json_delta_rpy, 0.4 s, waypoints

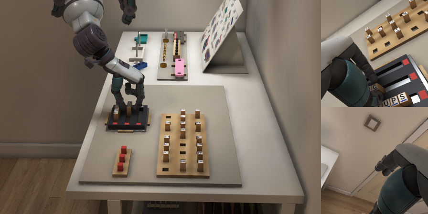R 669 -182 522, 0 0 -100, 100 0 0, 119, tips 21 -14 152, 30 130 154, 6 130 155. L 587 331 59, 0 1 -100, -97 -26 -1, 10, tips 21 -37 153, 23 -79 155, 9 -56 78. Camera 984 -1036 768, -19 87 -45, 98 21 -1

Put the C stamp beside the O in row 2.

{"right": {"position": {"x": -0.2, "y": 0.0, "z": -0.1}, "index": {"index_x": 0.0, "index_y": -0.1, "index_z": 0.0}, "middle": {"middle_x": 0.0, "middle_y": -0.1, "middle_z": 0.0}}, "left": {"position": {"x": 13.6, "y": 1.7, "z": 33.6}, "rotation": {"roll": 0.0, "pitch": -0.1, "yaw": 0.0}, "grip": 0.11, "thumb": {"thumb_x": 0.1, "thumb_y": 2.5, "thumb_z": 0.3}, "index": {"index_x": -0.4, "index_y": 0.6, "index_z": 0.0}, "middle": {"middle_x": 0.0, "middle_y": 0.0, "middle_z": 1.5}}}
